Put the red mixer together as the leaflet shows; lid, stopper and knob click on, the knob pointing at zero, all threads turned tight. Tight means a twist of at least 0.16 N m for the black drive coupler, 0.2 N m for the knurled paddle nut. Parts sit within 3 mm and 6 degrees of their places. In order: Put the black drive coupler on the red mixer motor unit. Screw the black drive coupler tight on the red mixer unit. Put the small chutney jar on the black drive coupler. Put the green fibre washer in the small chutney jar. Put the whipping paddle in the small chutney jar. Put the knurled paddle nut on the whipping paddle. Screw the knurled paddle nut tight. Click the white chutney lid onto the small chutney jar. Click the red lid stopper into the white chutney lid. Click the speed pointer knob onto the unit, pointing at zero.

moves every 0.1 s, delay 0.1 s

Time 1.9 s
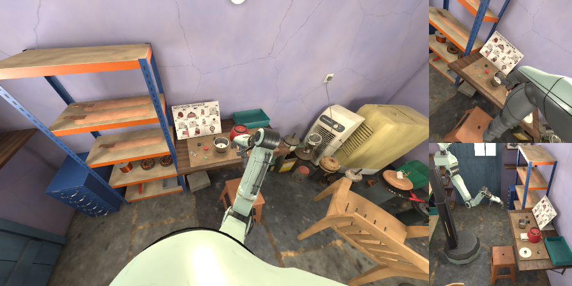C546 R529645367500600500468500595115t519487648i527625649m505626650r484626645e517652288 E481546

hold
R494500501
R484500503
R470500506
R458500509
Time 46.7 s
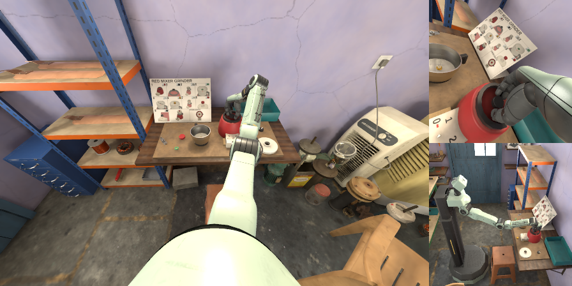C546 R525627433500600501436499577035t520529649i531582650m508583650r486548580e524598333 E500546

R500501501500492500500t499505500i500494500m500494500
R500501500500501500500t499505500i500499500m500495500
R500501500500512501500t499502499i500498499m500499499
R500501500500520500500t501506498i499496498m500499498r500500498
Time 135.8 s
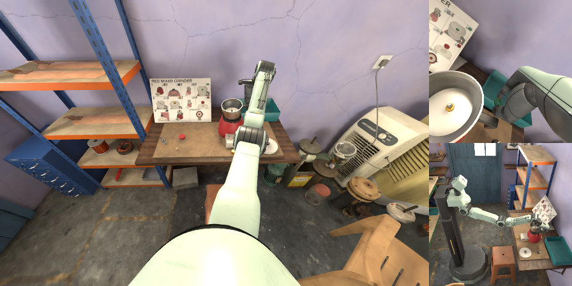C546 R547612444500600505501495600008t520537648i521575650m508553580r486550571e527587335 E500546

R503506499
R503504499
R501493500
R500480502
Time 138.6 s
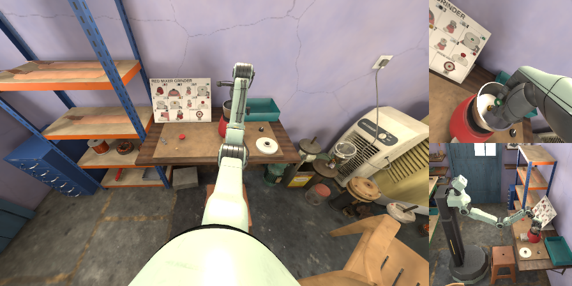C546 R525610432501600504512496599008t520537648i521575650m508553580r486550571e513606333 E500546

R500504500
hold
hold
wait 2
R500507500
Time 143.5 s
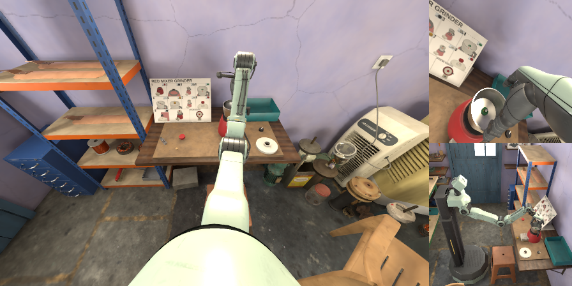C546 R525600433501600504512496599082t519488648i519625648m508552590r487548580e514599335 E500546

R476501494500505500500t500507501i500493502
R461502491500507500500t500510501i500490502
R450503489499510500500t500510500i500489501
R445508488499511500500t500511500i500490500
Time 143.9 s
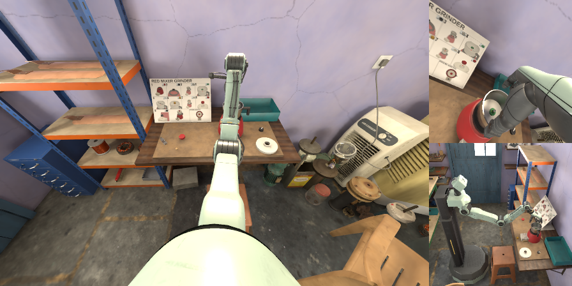C546 R515601430500600505519495598072t519495649i519618650m508552590r487548580e507603335 E500546

R444513487499511500500t500511500i500491500
R445521487499511499500t500510499i500491499
R447526488499511499500t500510494i500490494
R448530488499510500500t501511486i500490489
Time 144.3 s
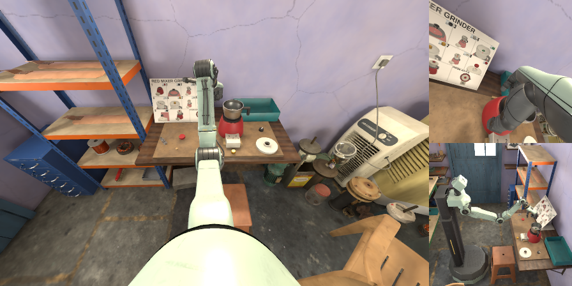C546 R491606425501600504536496593051t519508649i519605650m508552590r487548580e489611332 E500546

R448531488500510500500t502510483i502491485
R449531488500510500500i503492486
R449531488499510500500t501506492i502491491
R449532488499510500500t501507497i501495497
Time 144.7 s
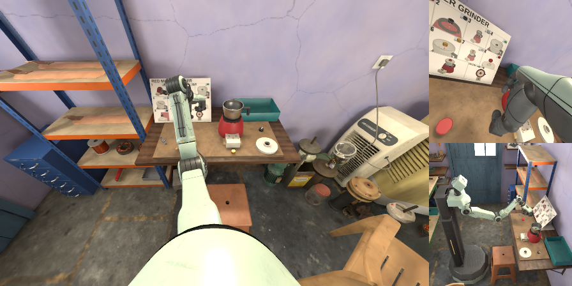C546 R468620420502600504551496586031t521521632i521591634m508552590r487548580e473618325 E500546

R449532488500510500500t500504498i500497499
R449531488500510500500t500501500i500496500
R450531488499510500500
R450531488500510500500t500503500i500498500
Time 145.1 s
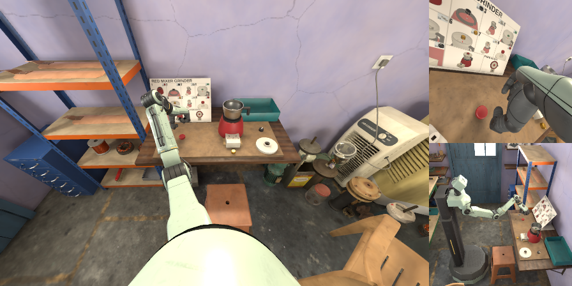C546 R445634414502600503564496577023t522527629i522585630m508552590r487548580e459620319 E500546

R452529489500510500500t500502499i500499499m500500499
R460524491500508501500t501503499i501497499m500500497r500500497
R470518493500506501500t500501500i500500501m500501500r500501500
R481512495500504500500i500499500m500500501r500501500
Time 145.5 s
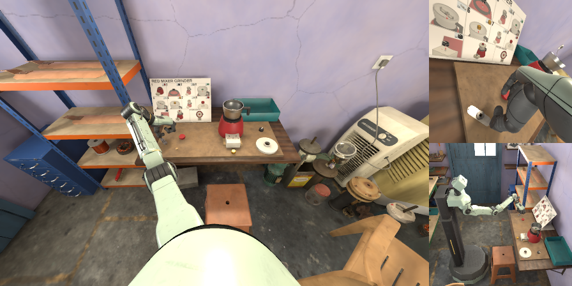C546 R424647410503600502575496566019t522529628i523582630m508552589r487548579e448615316 E500546

R489506497i500501500r500500502
R495503499500501501500i500501500
R498501500
hold
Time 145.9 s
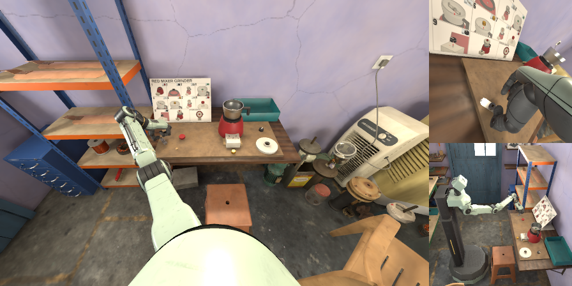C546 R418651408503600502578496563019t522530629i523582630m508552590r487549580e444611315 E500546

hold
hold
R500507500500499500500
R499514499
R499517499500499500500
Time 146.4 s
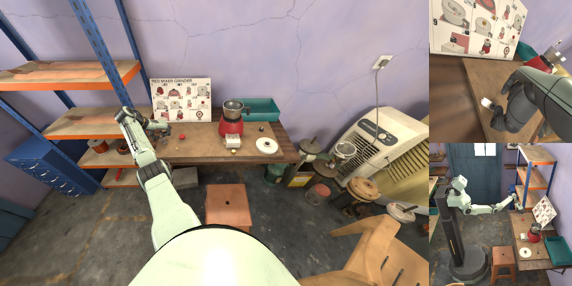C546 R418652408503600502577497563019t522530629i523582631m508552590r487548580e444612315 E500546

R499514500
R500510500
R500505500
R500503500
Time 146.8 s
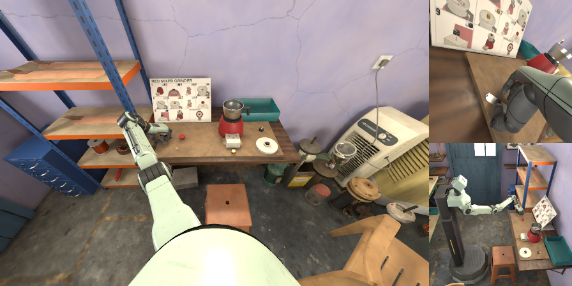C546 R417659408503600502577497564019t522530629i523582631m508552590r487548580e444613314 E500546

hold
hold
hold
hold
R501504500
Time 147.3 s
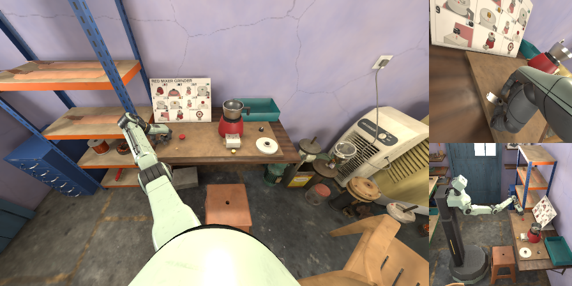C546 R417659408503600502577497564019t522530629i523582631m508552590r487548580e444614314 E500546

R501508500t500502500i500498500
Rt500505500i500495500
hold
R500501499i500495500
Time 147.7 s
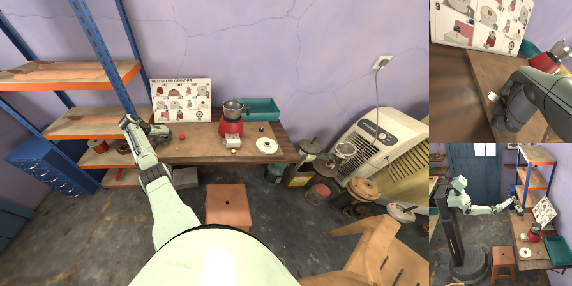C546 R418661408503600502577497564015t522532629i523580631m508552590r487548580e445614314 E500546

Rt500502500i501495500
Ri501495500
R500501500t500502500i501495500
Rt500503500i500495500
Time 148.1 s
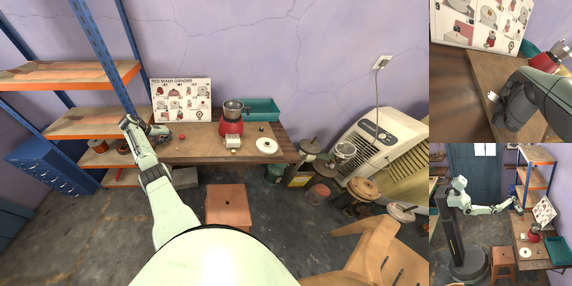C546 R418661408503600502577497564009t522535629i524574631m508552590r487548580e445614314 E500546

Rt500504500i500495500
Rt500499500i500499500
Rt501502498i501498498m500500498r500500498
Rt501503498i501497498m500500496r500500496
R500500500t500504499
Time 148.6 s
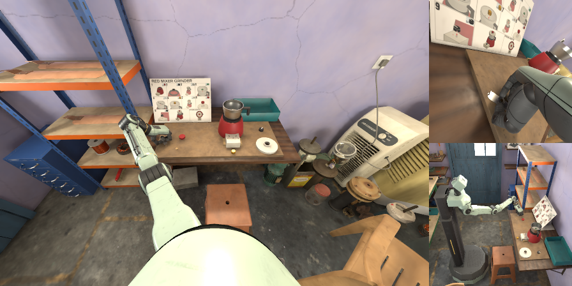C546 R418661408503600502577497564007t522536628i524572630m508552588r487549579e444614314 E500546

R501491500500499500500i500496499m500500496r500500496
R502483499500497500500m500500496r500500497
R505483497500492500500m500500496r500500497
R509487494500488500500m500500496r500501497
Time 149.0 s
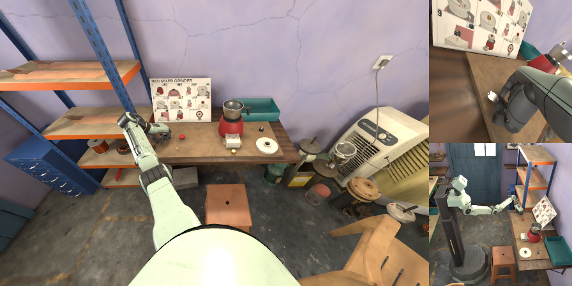C546 R418657408502600502574497567007t522536629i524572631m508552583r487549574e445615313 E500546

R512491493500485500500
R514494491500481500500i501496498m500501497r500501497
R515497490500479500500
R516497489500478500500
